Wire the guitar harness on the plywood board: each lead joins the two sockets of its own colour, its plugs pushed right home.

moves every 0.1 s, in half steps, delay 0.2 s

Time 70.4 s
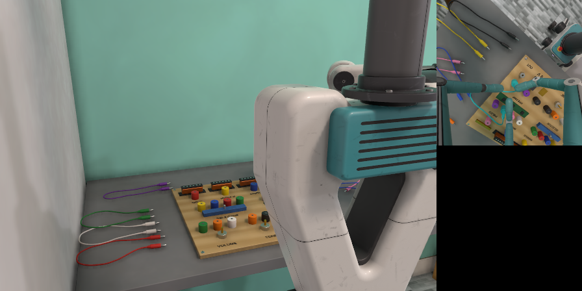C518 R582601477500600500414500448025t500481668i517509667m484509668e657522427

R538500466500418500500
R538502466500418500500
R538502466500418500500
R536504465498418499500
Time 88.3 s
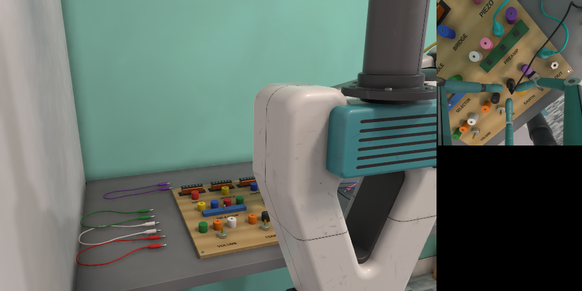C518 R546616469500600500554500416026t500480668i517509668m483510667e631518446

R540442497500558500500e542476472
R549470496500570500500e547490469
R553484498500576500500e547500469
R555490498500576500500e548502467
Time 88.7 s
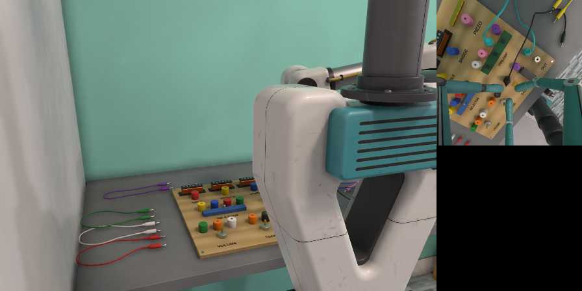C518 R551602469500600500532500405025t500481668i516510668m483509668e636512443

R552492499500576500500
R552494499501576498500
R552496499501578498500
R553498498501578498500
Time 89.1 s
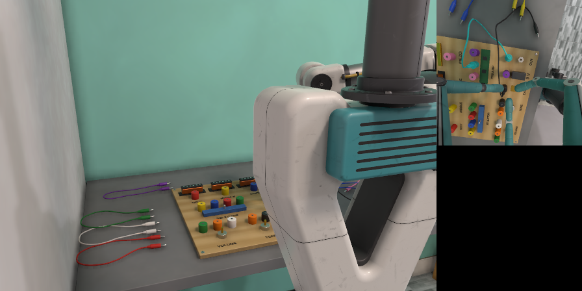C518 R560601469500600500488500401025t500481668i516510668m484509668e644512437

R553498498500578500500
R553498498500578500500e540508464
R552498499500578500500
R552500499500576500500
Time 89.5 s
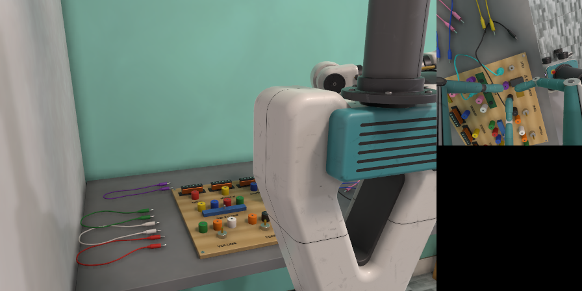C518 R568601469500600500450500414025t500481668i516510668m484509668e651514432

R552500499500576500500
R553502498500576500500
R555502498501578498500
R553504498501578498500
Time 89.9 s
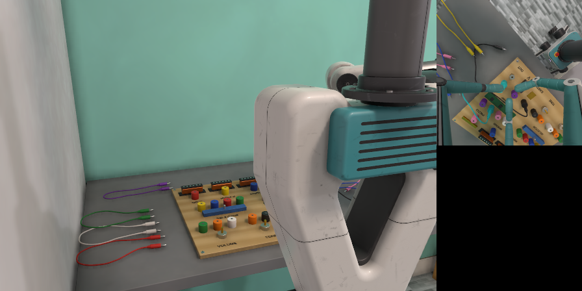C518 R579601469500600500414500449025t500481668i516510668m484509668e657516426

R552504499500578500500
R552506499500576500500e528514462
R552506499500576500500e528512462
R552510499501576498500
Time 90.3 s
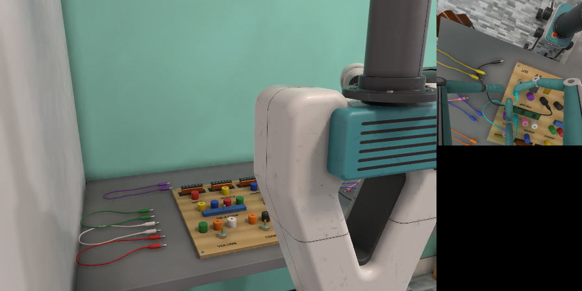C518 R587602469500600500401500487025t500481668i516510668m484509668e663519420

R552514499501576498500
R553522498500576500500
R550534499500572500500
R540556497500558500500
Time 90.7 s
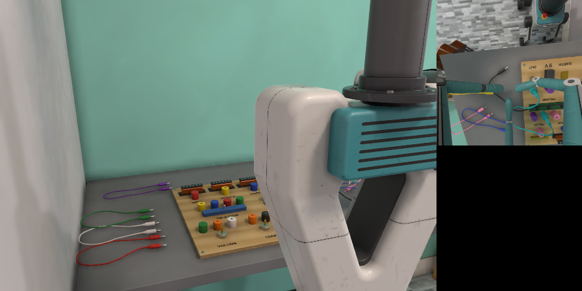C518 R597604470500600500407500536025t500481668i516510668m484509668e668521413

R527572498501540498500
R512570496501522498500
R503554497
R499530497
